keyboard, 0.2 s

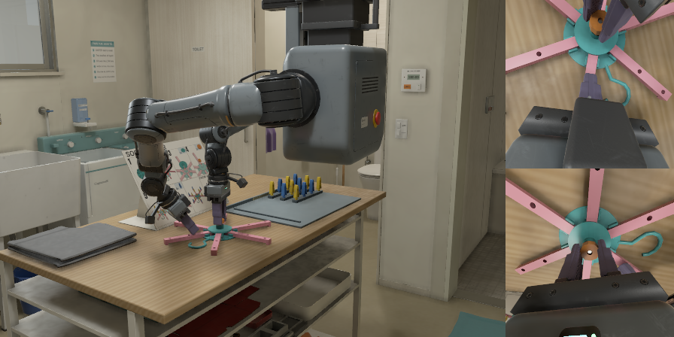R -115 488 1590, 0 100 0, -27 0 -96, 29. L -198 506 1547, 51 81 28, 47 1 -88, 0. Base. Camera 542, 0 20 98, 100 1 0

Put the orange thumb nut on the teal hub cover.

R> r3 e11 z12
